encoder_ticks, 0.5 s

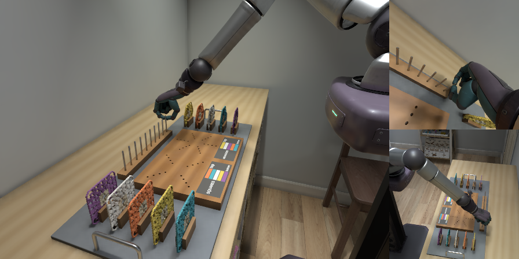R joints 41 66 32 89 32 -10 -70, 653 -136 77, 9 1 -100, 100 0 9, 0, tips 17 37 106, 19 53 107, 6 43 71, -10 40 63, -21 39 57. Torso joints 805. Base. Camera 277 588 421, 30 -85 -43, -94 -34 0
2515,2801,2415,3059,2416,1937,1246,0,17,37,106,19,53,107,6,43,71,-10,40,63,-21,39,57,805,0,0,2048

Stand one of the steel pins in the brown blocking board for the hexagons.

2568,2707,2451,3189,2405,1910,1272,0,18,41,104,20,50,106,6,43,66,-10,40,59,-21,40,53,805,0,0,2048
